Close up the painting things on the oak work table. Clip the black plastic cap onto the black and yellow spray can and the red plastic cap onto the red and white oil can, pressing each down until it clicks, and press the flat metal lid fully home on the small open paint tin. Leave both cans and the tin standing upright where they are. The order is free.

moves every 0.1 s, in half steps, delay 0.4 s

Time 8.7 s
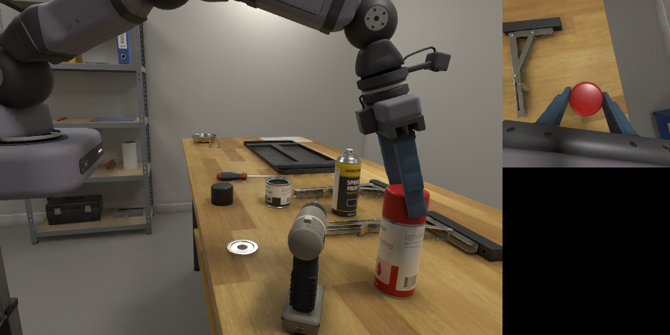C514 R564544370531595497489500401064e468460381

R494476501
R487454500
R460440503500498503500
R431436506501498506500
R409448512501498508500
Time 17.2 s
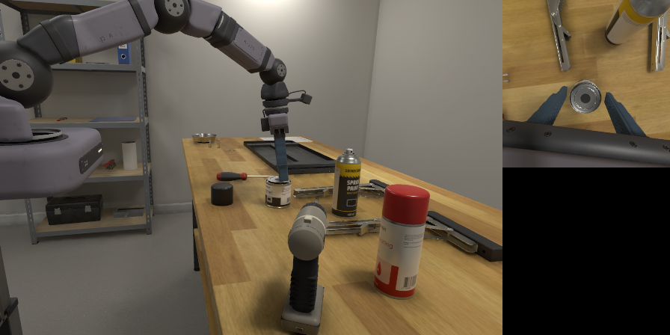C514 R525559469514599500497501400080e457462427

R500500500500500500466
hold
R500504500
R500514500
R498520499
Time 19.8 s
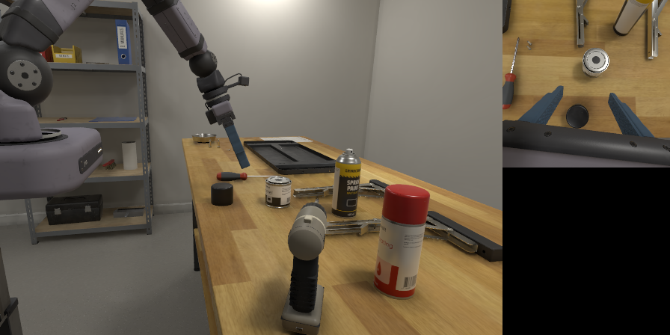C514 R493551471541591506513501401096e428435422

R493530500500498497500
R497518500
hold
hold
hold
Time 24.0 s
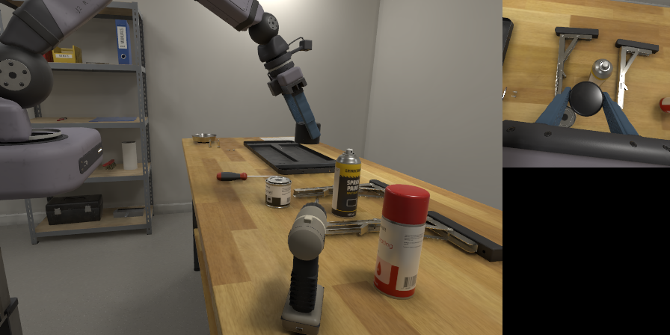C514 R543527458547588509517501401065e447442415

R534522495
R517518498
hold
hold
hold
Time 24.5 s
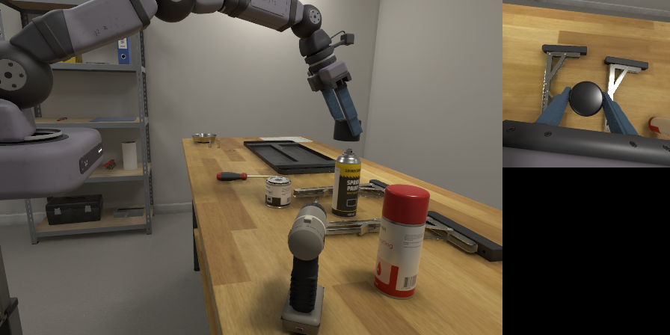C514 R566526452547588508516500401065e463461415

hold
hold
R499500502
hold
R499498502
hold
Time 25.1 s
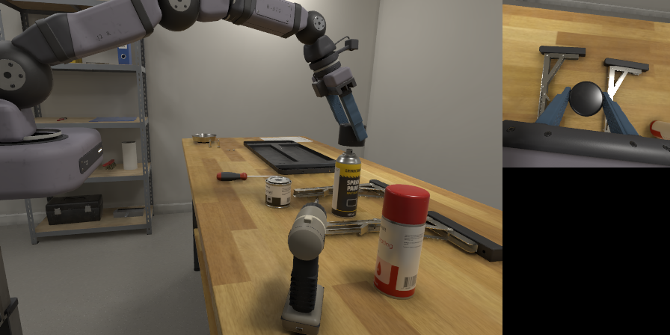C514 R567528452548588508516500401065e464462416

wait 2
R499516502
R500530503
R500536503
R502534501
R500530500
R500522500
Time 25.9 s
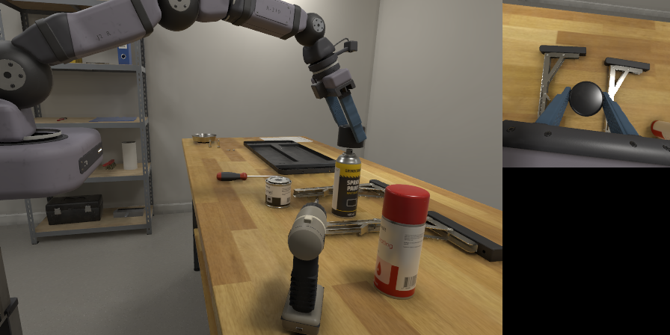C514 R567531453548588508516500401065e464463416

R500518500
R500518500
R500522500
R498532499
R496544499
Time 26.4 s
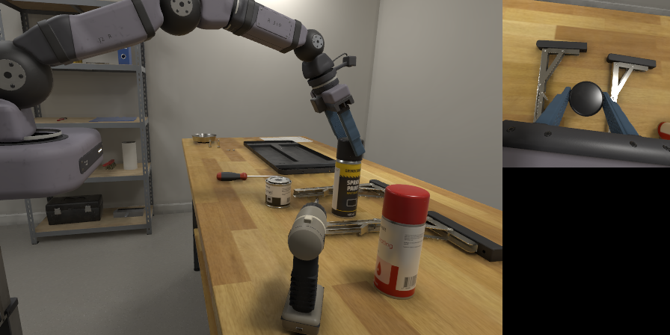C514 R567538453548588508516500401065e465464416

R496552499
R496554499
hold
hold
hold
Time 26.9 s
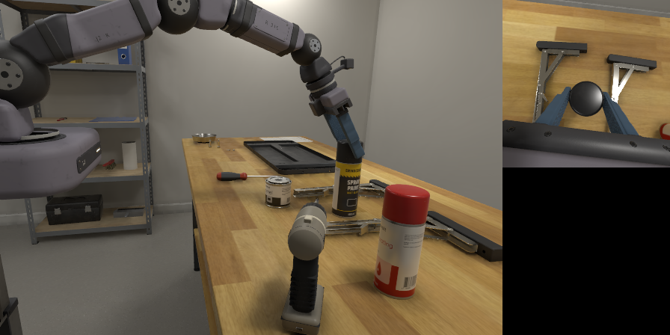C514 R567539453551586509516501401065e464463416

R496526499499500504500
R498506499500500500500
R500502500
R500500500500500500531
hold
hold
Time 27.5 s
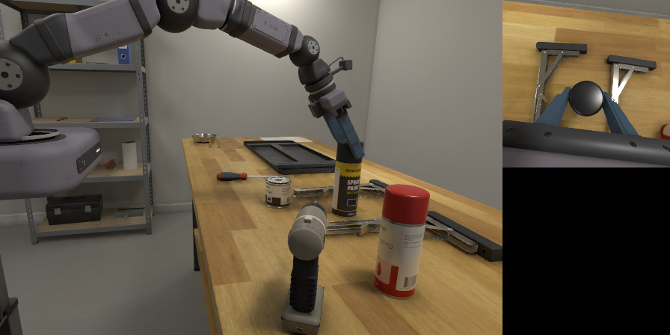C514 R567539453551585509516500401065e464462416

hold
R498496499
R494482498
R489466494
R477446490
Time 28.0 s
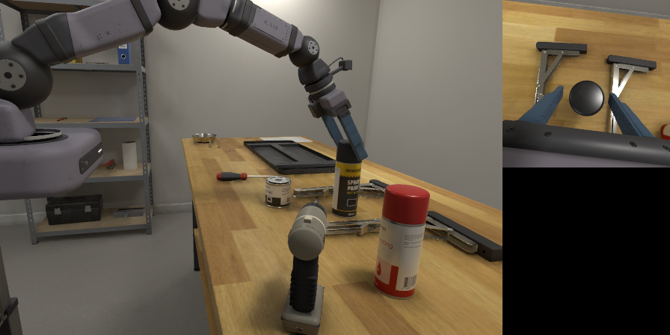C514 R567539453551585509516500401096e463461416

R468434486
R464432485
R464440485
R471452489
R479466492
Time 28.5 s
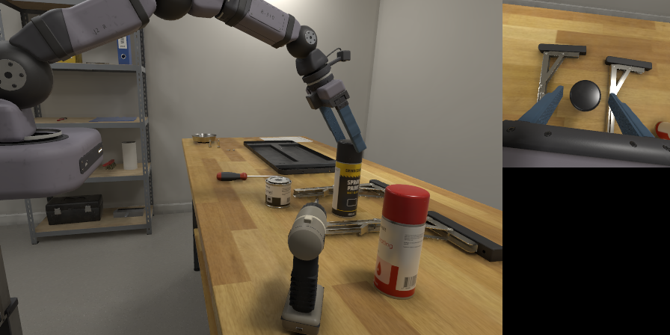C514 R564530452552585509516500401096e458452414

R488484496
hold
hold
hold
hold
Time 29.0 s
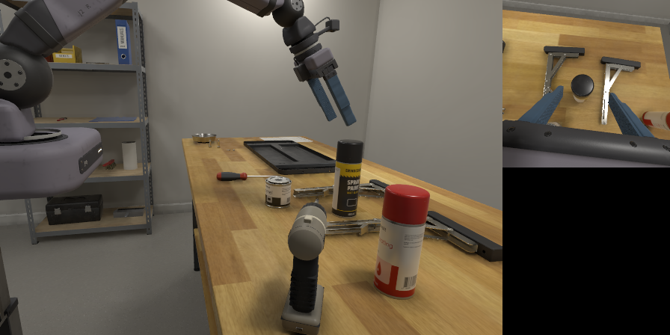C514 R556517448552585509516500401096e451443411

hold
hold
R500500500
hold
hold
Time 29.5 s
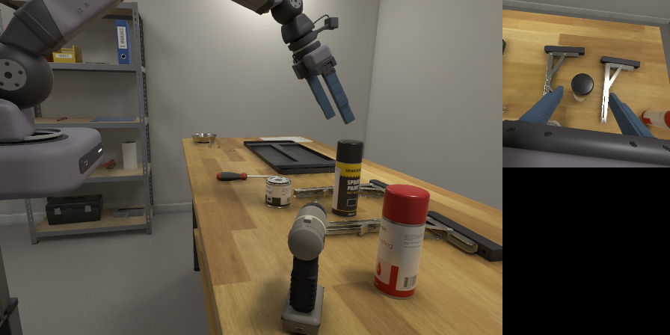C514 R556517448551585509516500401096e451443411

hold
hold
hold
hold
hold
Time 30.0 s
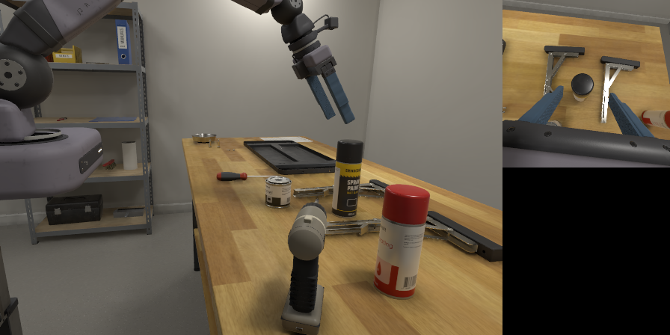C514 R556517448551585509516500401096e451443411

done
